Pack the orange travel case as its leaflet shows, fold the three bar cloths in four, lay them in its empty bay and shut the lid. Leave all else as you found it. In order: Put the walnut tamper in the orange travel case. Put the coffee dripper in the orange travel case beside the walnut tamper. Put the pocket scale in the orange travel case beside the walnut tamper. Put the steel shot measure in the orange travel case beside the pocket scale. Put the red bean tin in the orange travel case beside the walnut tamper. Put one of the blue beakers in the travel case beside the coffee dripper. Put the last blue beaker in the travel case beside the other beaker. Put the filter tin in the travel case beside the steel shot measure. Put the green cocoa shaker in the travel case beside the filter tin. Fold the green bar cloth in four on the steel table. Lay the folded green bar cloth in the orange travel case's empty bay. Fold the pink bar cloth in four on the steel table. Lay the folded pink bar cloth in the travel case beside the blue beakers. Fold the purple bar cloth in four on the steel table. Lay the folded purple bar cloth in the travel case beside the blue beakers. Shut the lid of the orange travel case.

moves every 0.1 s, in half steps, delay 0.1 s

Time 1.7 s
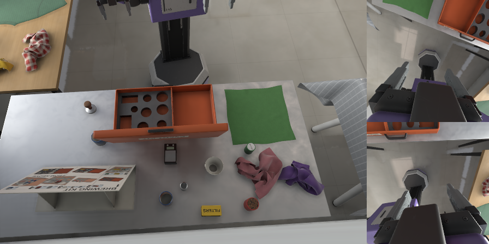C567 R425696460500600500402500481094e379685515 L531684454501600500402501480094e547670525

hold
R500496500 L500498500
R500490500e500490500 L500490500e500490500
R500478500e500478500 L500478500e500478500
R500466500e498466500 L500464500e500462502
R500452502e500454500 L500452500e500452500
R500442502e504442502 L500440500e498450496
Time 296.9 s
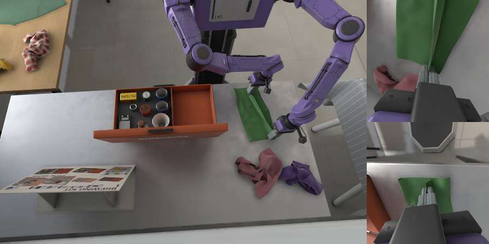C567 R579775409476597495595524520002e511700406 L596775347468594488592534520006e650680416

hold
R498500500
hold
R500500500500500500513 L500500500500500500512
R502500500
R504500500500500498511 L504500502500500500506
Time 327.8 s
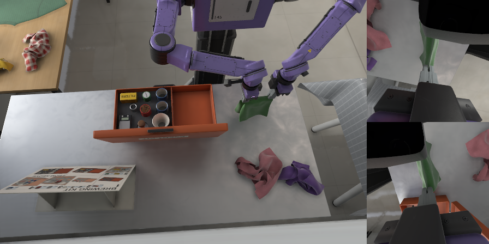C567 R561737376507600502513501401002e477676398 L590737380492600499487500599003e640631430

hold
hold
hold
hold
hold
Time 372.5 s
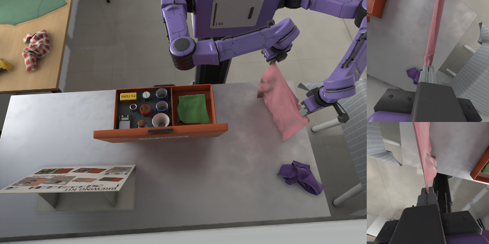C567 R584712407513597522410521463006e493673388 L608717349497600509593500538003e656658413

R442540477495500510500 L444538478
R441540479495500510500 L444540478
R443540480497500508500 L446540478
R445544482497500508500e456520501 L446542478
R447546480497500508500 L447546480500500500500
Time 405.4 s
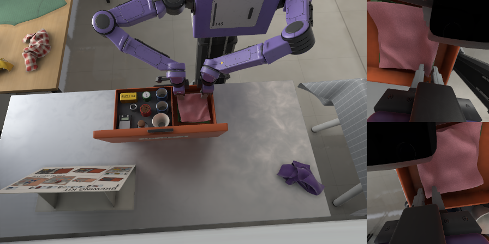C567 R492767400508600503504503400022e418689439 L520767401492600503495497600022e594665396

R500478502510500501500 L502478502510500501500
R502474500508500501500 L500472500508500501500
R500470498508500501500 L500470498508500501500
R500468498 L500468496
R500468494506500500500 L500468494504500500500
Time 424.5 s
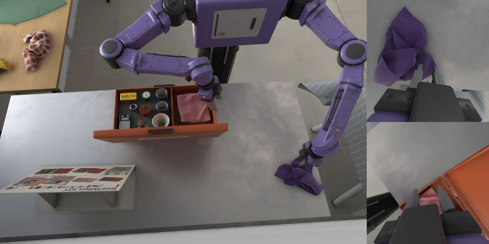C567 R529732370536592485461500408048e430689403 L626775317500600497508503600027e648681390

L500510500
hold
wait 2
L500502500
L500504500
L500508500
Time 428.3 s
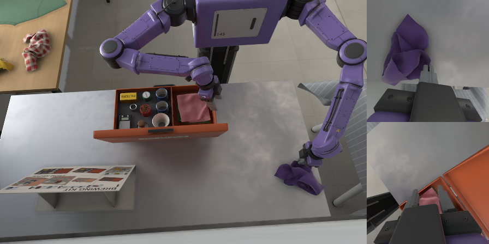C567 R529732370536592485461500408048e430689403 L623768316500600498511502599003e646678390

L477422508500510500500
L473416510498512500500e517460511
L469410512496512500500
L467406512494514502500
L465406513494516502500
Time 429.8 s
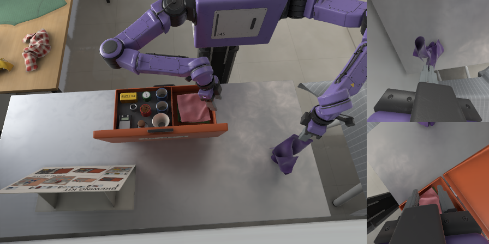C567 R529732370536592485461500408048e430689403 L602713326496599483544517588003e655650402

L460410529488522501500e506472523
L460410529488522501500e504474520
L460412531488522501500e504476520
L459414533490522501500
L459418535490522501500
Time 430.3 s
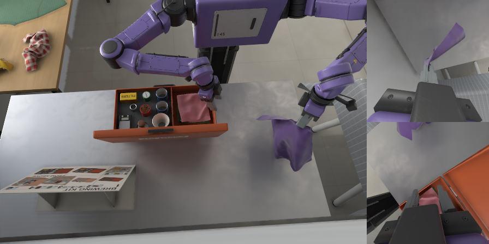C567 R529732370536592485461500408048e430689403 L594695332492597476557524579003e656644406

L459422537490520501500
L459426539490518501500
L459430541492518501500
L459432543492518501500
L460434545492516501500e495478516
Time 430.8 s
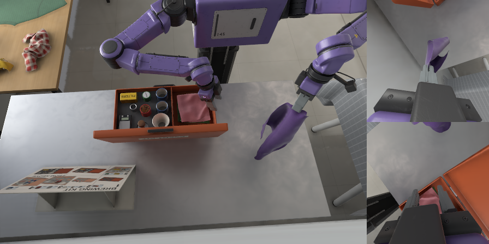C567 R529732370536592485461500408048e430689403 L585680340488595471566529569003e655638411

L460436545492516501500e495480514
L465440541492514499500
L469448536494512502500
L478460526496510500500
L482472521496508502500
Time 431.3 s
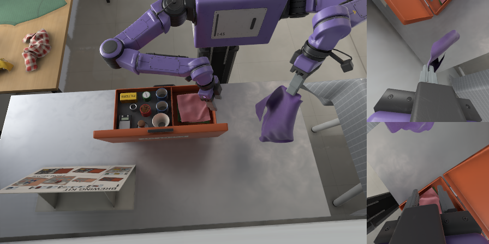C567 R529732370536592485461500408048e430689403 L578668347485593467572533561003e654634413

L489482511
hold
hold
L500500500
hold
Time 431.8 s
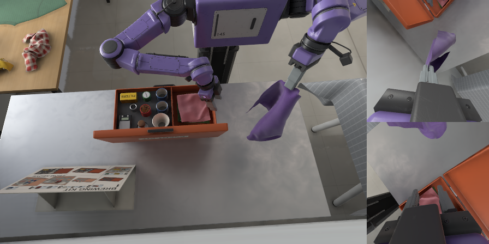C567 R529732370536592485461500408048e430689403 L577666349484593466573534559003e653634414

hold
hold
B496500500
B484500500
B470500500
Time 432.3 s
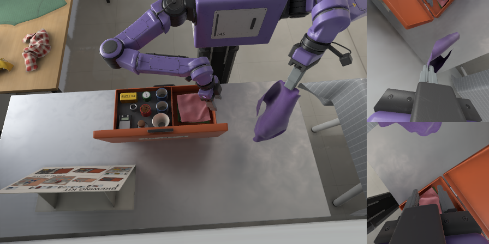C567 R529733371536592485461500408048e430689405 L577667350484593467573534559003e653634416

B464500500
B470500500
hold
hold
hold
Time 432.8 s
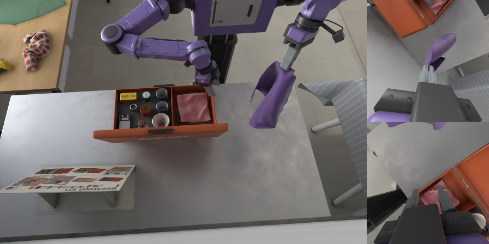C567 R528731386536592484461499408048e429689417 L576665365484592465573535558003e653634428

hold
hold
hold
hold
hold
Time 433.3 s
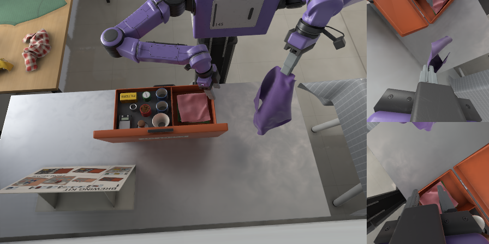C567 R529732384536592484461500408048e429689416 L576666363484593466573534558003e653634428

hold
hold
hold
hold
hold
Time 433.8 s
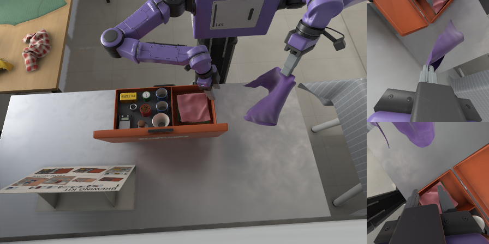C567 R529732383536592485461500408048e429689416 L576666362484593466573534559003e653634427

hold
hold
hold
hold
hold
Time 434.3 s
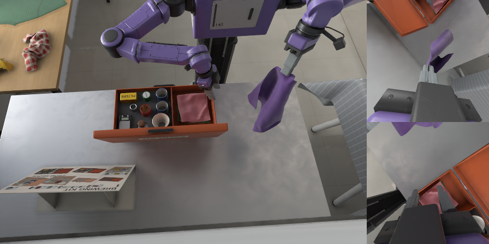C567 R529732383536592485461500408048e429689416 L576666362484593466573534559003e653634427

hold
hold
hold
hold
hold
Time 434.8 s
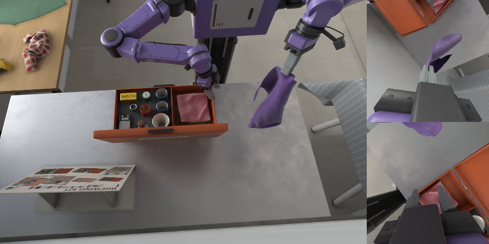C567 R529732383536592485461500408048e429689416 L576666362484593466573534559003e653634427

hold
hold
hold
hold
hold
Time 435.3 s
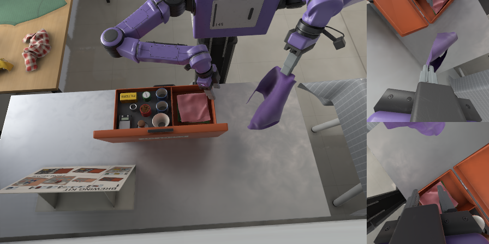C567 R529732383536592485461500408048e429689416 L576666362484593466573534559003e653634427

hold
hold
hold
hold
hold
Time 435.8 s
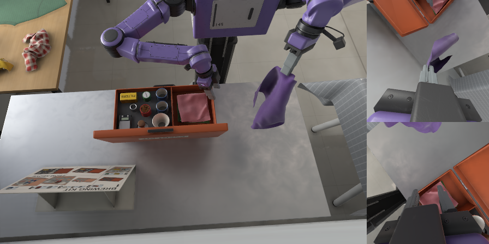C567 R529732383536592485461500408048e429689416 L576666362484593466573534559003e653634427

hold
hold
hold
hold
hold
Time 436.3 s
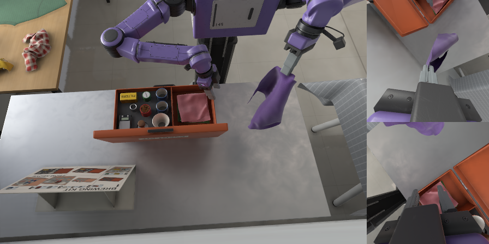C567 R529732383536592485461500408048e429689416 L576666362484593466573534559003e653634427

hold
hold
hold
hold
hold
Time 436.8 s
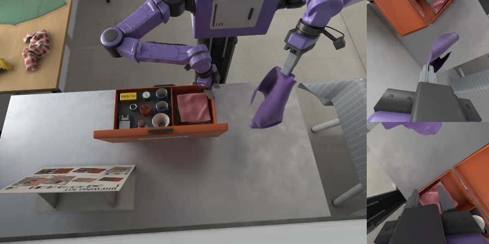C567 R529732383536592485461500408048e429689416 L576666362484593466573534559003e653634427

hold
hold
hold
hold
hold
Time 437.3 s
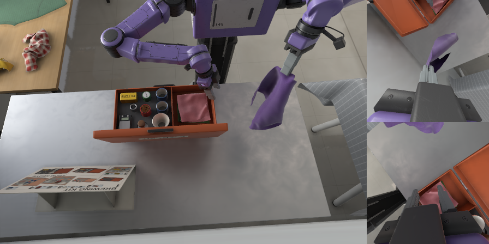C567 R529732383536592485461500408048e429689416 L576666362484593466573534559003e653634427

hold
hold
hold
hold
hold
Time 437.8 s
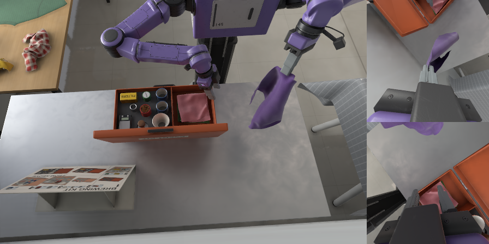C567 R529732383536592485461500408048e429689416 L576666362484593466573534559003e653634427

hold
hold
hold
hold
hold
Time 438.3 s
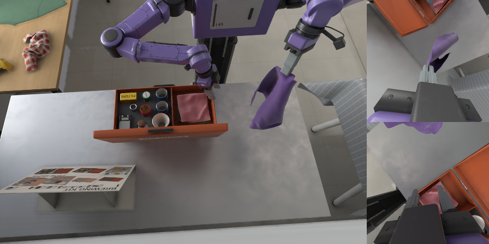C567 R529732383536592485461500408048e429689416 L576666362484593466573534559003e653634427

hold
hold
hold
hold
hold
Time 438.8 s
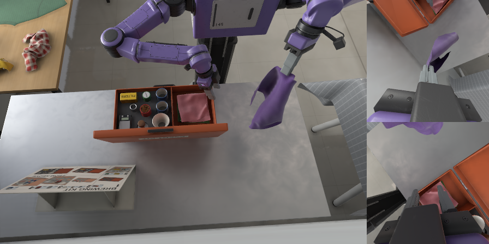C567 R529732383536592485461500408048e429689416 L576666362484593466573534559003e653634427

hold
hold
R502498500 L500500500500498500500
R504498500500498498500 L500500500500494500500
R506496498498498496500 L500500500500488500500
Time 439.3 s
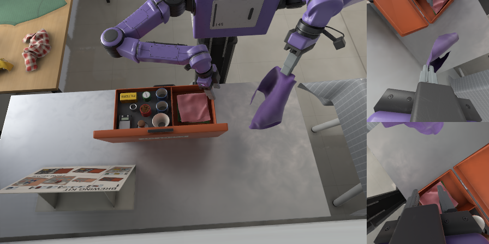C567 R529732383536592485461500408048e429689416 L576666362484593466573534559003e652633428

R508494499498496494500 L500500500500484500500
R512492499497496492500 L500500500500480500500
R514490499497496492500 L500498500500476500500
R516490499497496490500 L500498500500470500500
R516490499497494490500 L500500500500466500500
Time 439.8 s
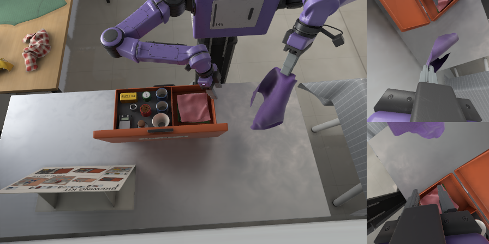C567 R531731383541590484463501407048e429689416 L576666362489593464563534570003e650630429

R516490499497494490500 L500500502500462500500
R516490499497494492500 L500500502500462500500
R516490499497494490500 L498498502500462500500
R518490499497494490497 L500498500500462500500e473478506
R518490499497494490500 L500500500500462500500
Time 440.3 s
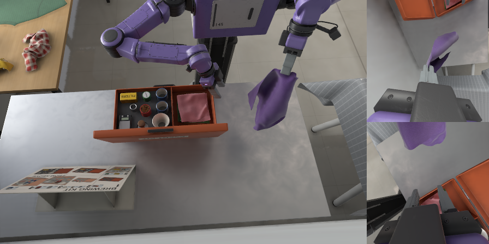C567 R535729383548586484467501405045e429690417 L576666362499593463543534584003e645625431

R516488499497494490500 L500500500500462500500
R516488499497494490500 L500500500500462500500
R516488499495494490500 L500500500500462500500
R516490499495496490500 L498500502500462500500
R516490499497494490500 L498500502500462500500
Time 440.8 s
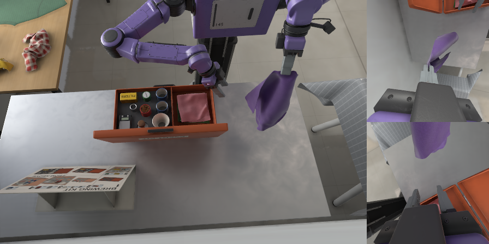C567 R538726383554582484471501404045e429690417 L576666362509593464518534592003e639620432

R516490497497494490500 L500500500500462502500
R516490497497494490500 L500500500500462502500
R516490499497496490500 L500500500500462500500e466484503
R518488499497496490500 L500500500500462500500
R516488499497494492500e504512498 L500500500500464500500
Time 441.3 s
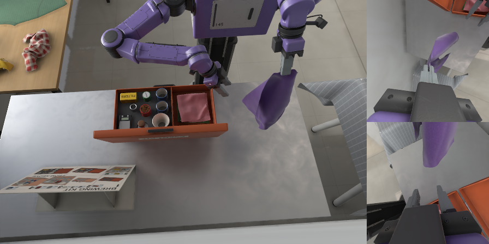C567 R541724382561578485475501403045e429691417 L576666362518593467493534594003e631616433

R516488499497494492500 L500500500500468500500
R514490499497494492500 L500500500500472500500
R512492499497496492500 L500500502500478500500
R510494501 L500498502500482500500
R508496501498498496500 L500498502500488500500
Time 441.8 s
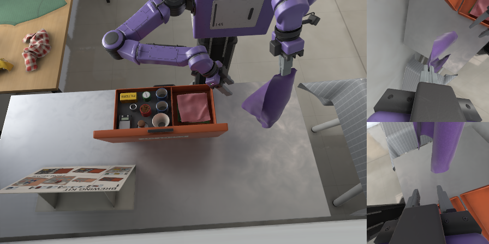C567 R544722382566574485478500402045e429693417 L576666362524593471475534590003e625614434

L500498500500492500500
hold
hold
hold
hold
